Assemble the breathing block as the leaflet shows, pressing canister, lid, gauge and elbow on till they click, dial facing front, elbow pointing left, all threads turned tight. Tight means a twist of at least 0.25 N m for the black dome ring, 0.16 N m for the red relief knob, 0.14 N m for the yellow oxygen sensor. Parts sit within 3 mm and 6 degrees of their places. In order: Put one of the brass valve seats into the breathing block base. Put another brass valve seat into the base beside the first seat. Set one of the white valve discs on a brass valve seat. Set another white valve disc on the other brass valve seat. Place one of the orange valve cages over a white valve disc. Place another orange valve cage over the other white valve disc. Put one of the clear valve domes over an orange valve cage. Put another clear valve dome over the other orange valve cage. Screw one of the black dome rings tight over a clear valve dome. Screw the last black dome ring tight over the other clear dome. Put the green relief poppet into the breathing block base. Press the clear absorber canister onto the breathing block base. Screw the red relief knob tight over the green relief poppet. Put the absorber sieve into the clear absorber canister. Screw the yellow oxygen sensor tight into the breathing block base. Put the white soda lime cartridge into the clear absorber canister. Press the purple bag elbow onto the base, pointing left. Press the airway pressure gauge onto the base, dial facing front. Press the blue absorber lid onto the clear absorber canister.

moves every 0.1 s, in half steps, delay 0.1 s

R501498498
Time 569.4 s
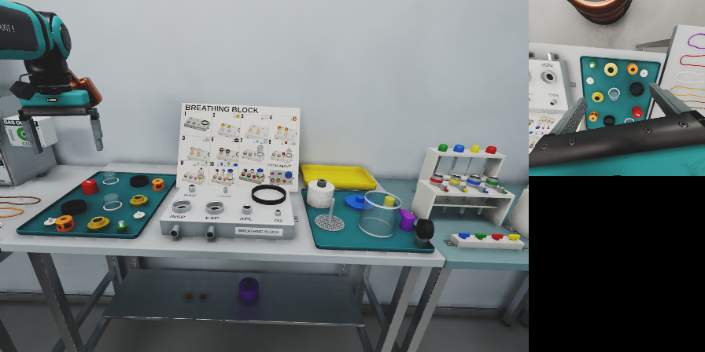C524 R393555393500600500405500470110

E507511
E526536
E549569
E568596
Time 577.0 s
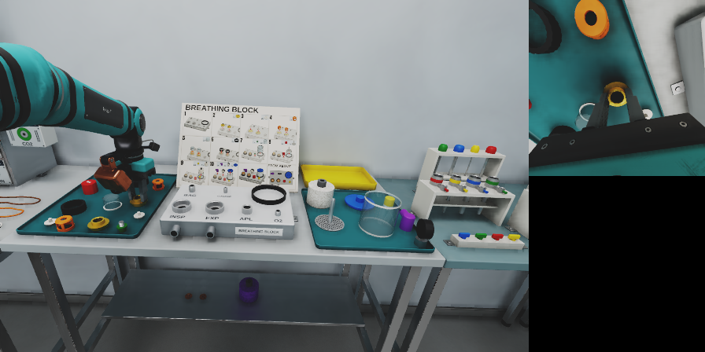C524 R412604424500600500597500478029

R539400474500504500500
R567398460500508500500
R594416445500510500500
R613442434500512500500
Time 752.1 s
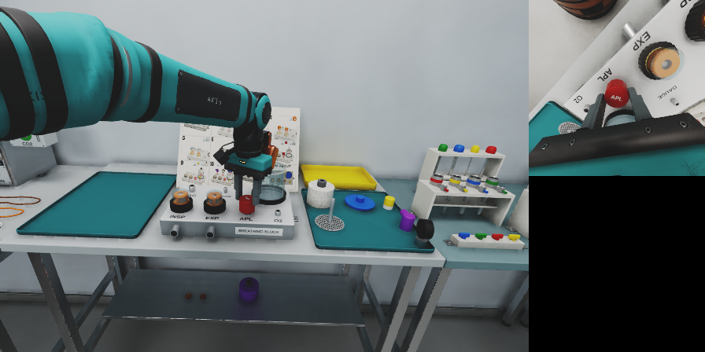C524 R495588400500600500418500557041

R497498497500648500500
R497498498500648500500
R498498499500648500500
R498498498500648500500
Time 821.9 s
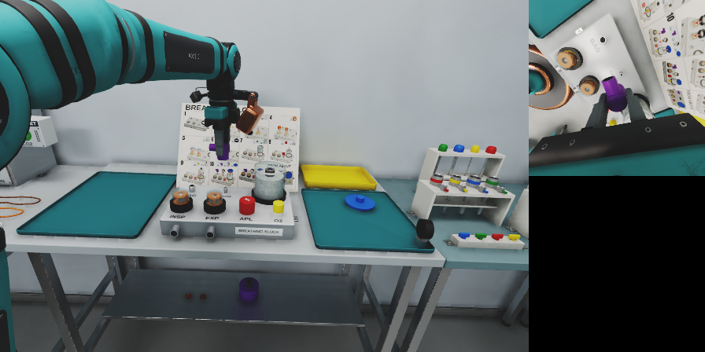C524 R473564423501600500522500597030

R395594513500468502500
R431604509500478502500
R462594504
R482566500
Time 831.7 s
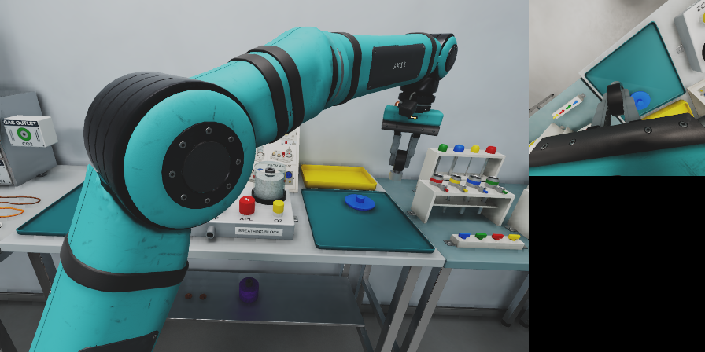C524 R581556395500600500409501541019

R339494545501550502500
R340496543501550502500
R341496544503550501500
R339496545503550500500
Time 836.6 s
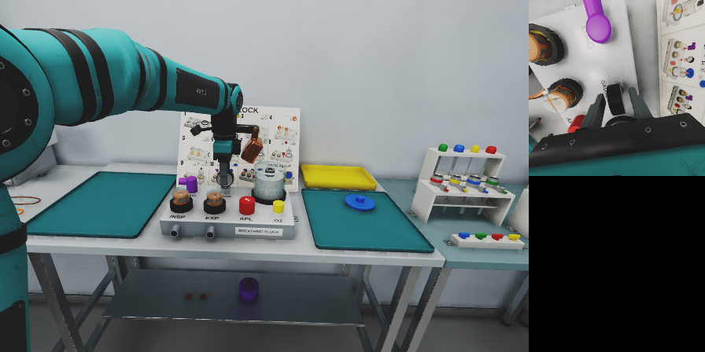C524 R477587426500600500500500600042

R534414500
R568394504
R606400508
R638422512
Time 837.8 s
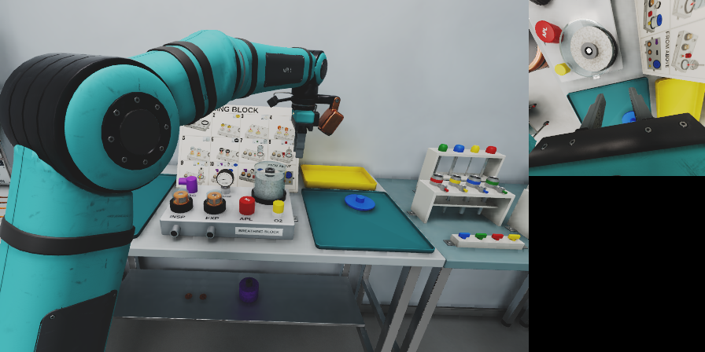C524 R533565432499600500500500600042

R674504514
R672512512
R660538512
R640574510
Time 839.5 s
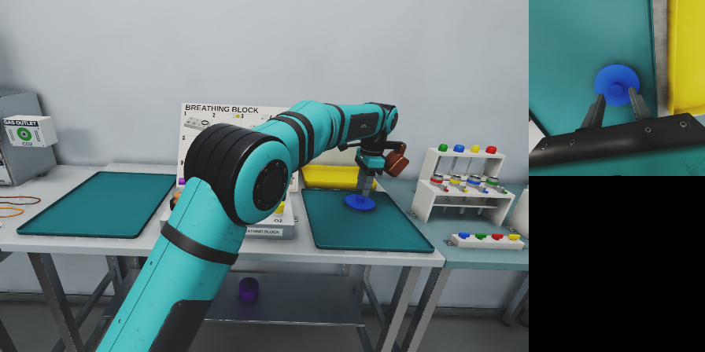C524 R584597436500600500500500600042

R498542498
R498528498
hold
hold
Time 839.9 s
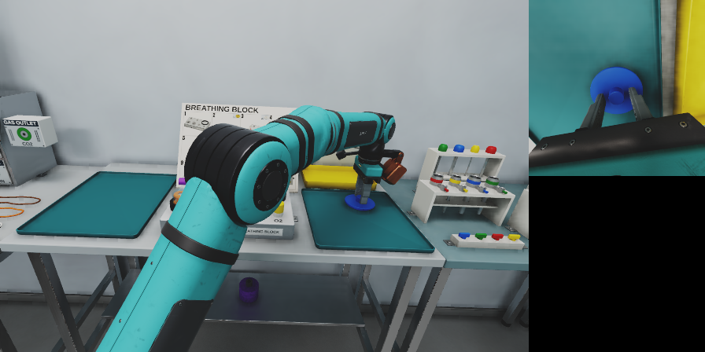C524 R584604437500600500500500600042

R498498498
hold
hold
R498498498500498498481
hold
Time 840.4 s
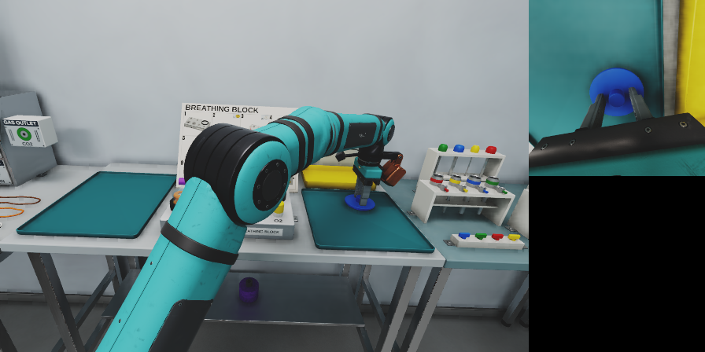C524 R584605437500600500500500600042

hold
R500498498500500500500
R500480498
R500448498
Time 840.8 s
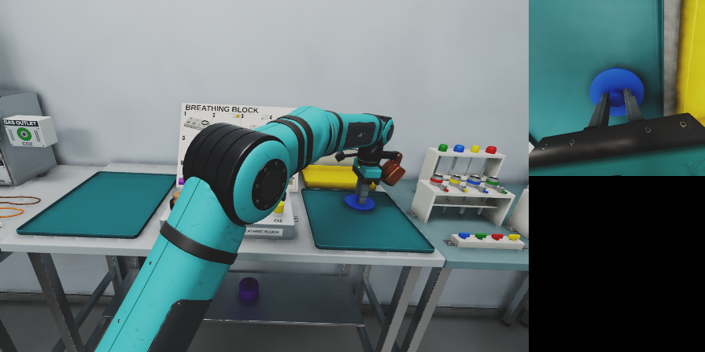C524 R584605437500600500499500600025

R498406498
R496368496
R482348494
R460344490
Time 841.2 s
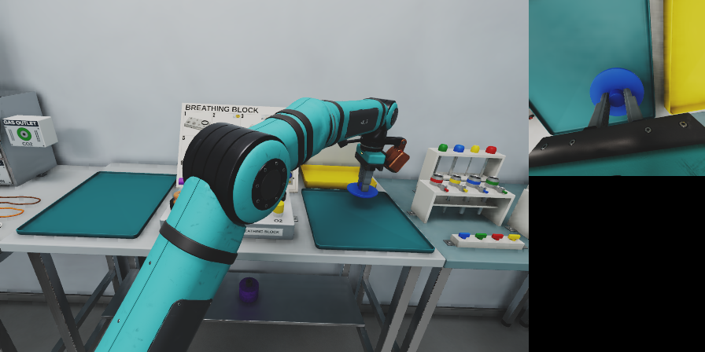C524 R584590437500600500499500600025

R426360483
R392386479
R366418473
R348446471
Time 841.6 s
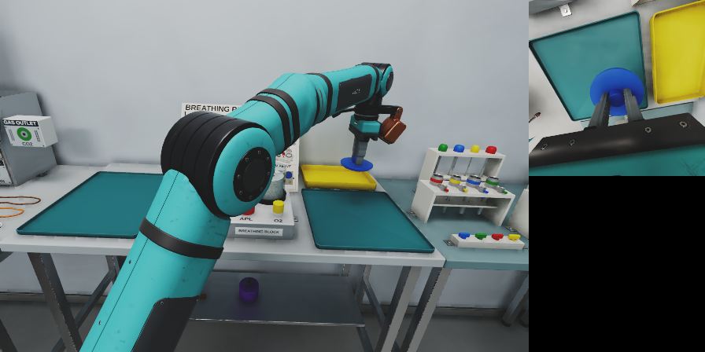C524 R572569434500600500499500600025

R340470469
R336484467
R334492467
R334494467
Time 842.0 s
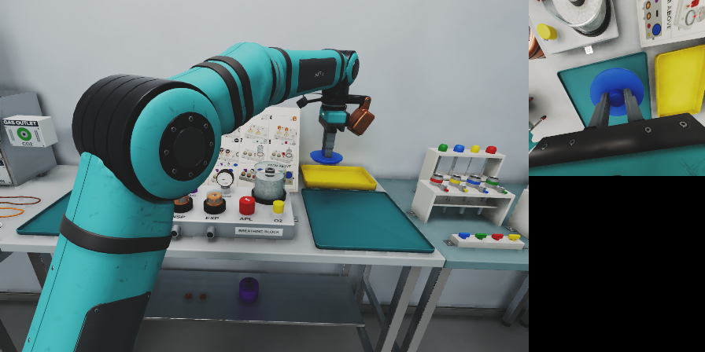C524 R546565430501600500499500600025

R336498469
R344502469
R366508473
R396514477
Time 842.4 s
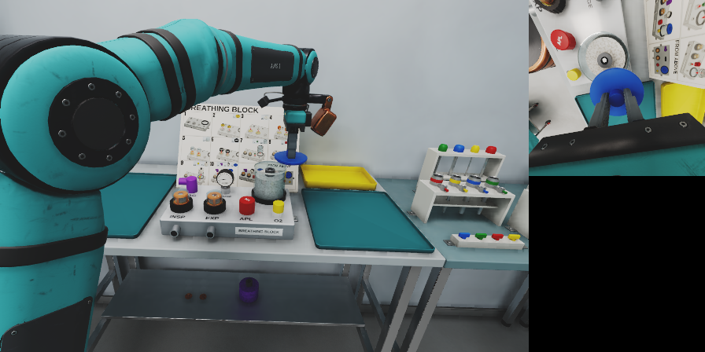C524 R521565425501600500499500600025

R432514484
R464508492
hold
R494498498
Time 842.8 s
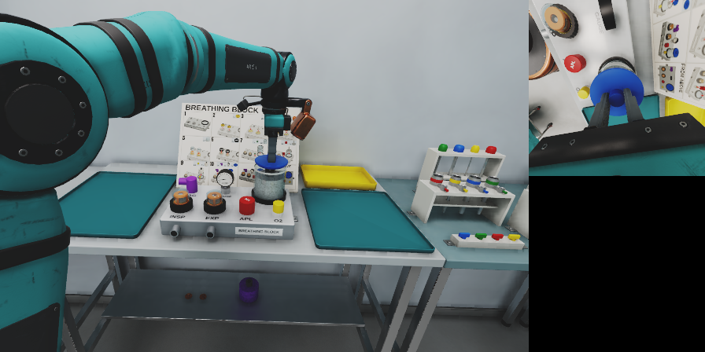C524 R510567423500600500499500600025

hold
R498496496
hold
hold
hold
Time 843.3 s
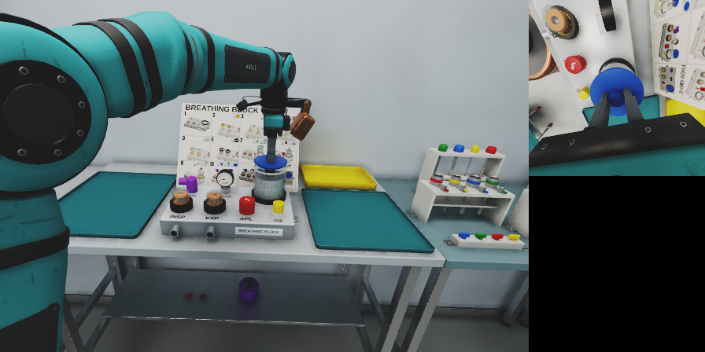C524 R509567423500600500499500600025

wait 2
R500502496
R500510496
R500516496
R500520496
R498522498
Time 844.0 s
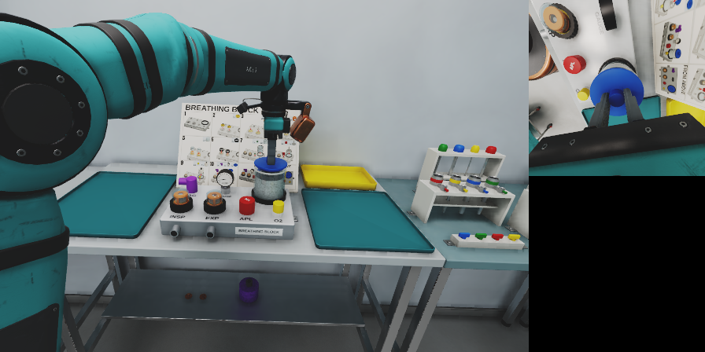C524 R510569423500600500499500600025

R498524498
R500526498
R500532498
R500532498
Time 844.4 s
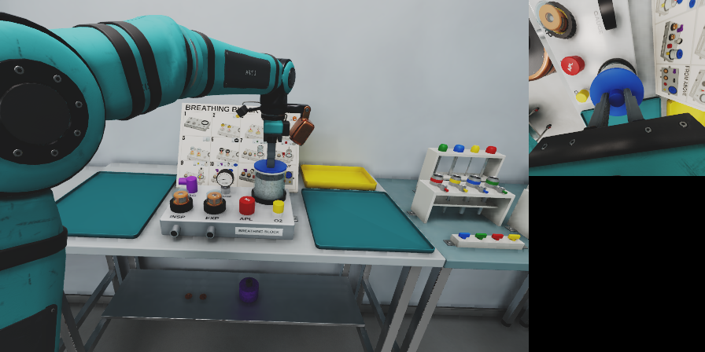C524 R509571423500600500499500600025

R500532496
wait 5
R500528496
R500514496
R500498496
R500494496
hold
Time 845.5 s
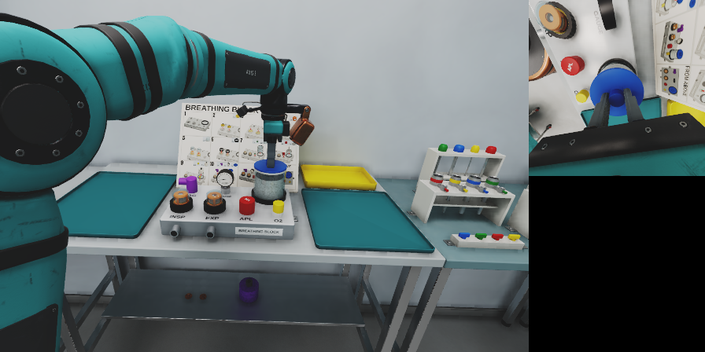C524 R509571423500600500499500600025

hold
hold
R500494496500500500535
hold
hold
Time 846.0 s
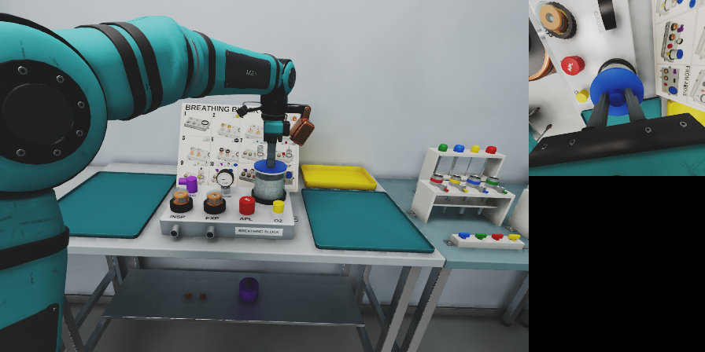C524 R510571423500600500499500600040

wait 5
R498496498
hold
hold
R498462498500500500540
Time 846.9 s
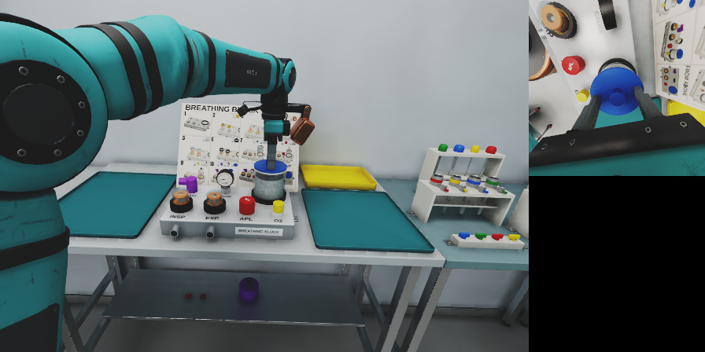C524 R510571423500600500499500600060

R496424496500500500540
R486380486502500500540
R474358470502500500528
R452366446
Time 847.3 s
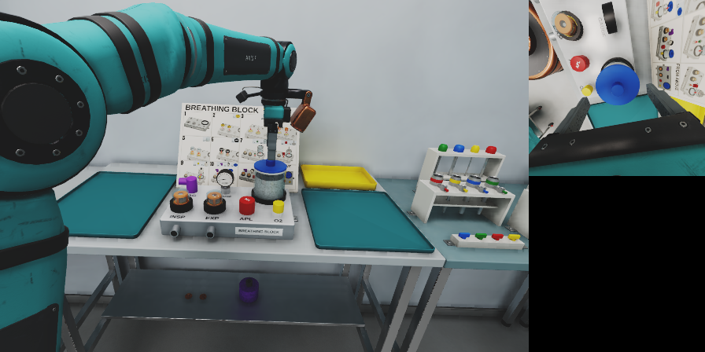C524 R509559422500600500499500600109

R437390426
R432430422
R440460430
R462484454
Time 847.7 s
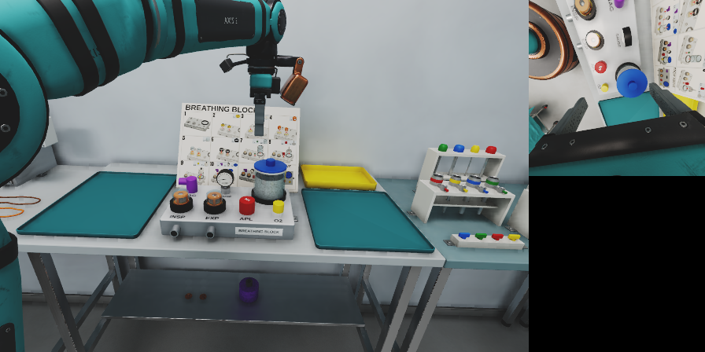C524 R499542412500600501499499600110

R480494476498500500500
hold
hold
hold
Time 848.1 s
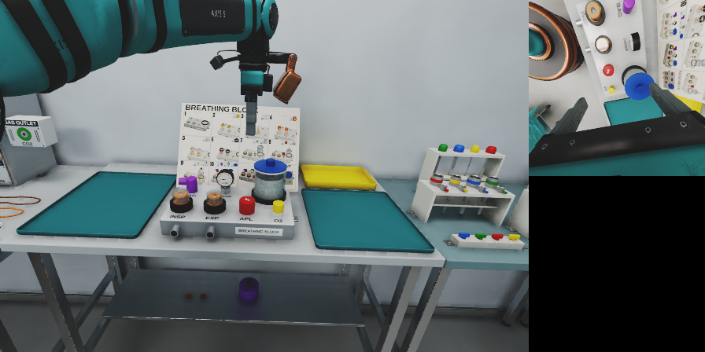C524 R496541408500600500499500600110

hold
hold
hold
hold
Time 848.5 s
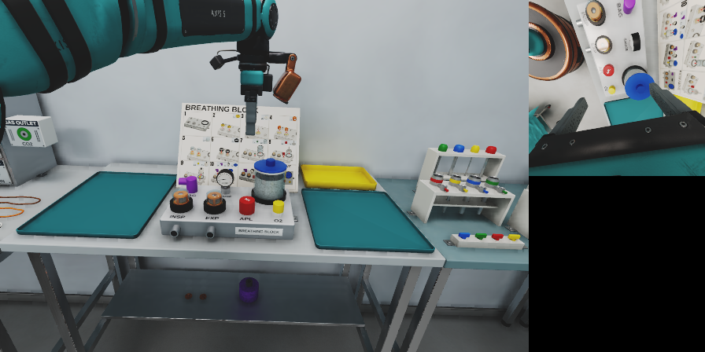C524 R496541408500600500499500600110

hold
hold
hold
hold
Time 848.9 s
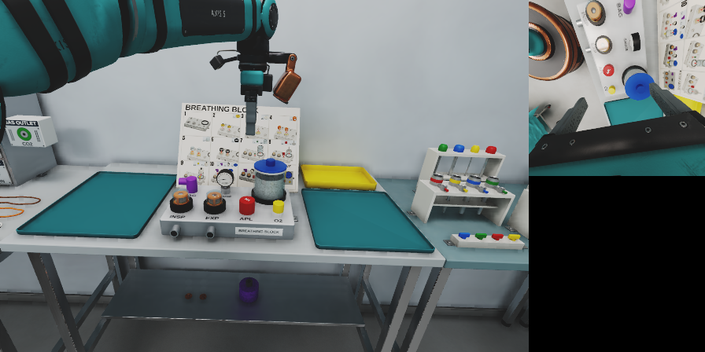C524 R496541408500600500499500600110

done
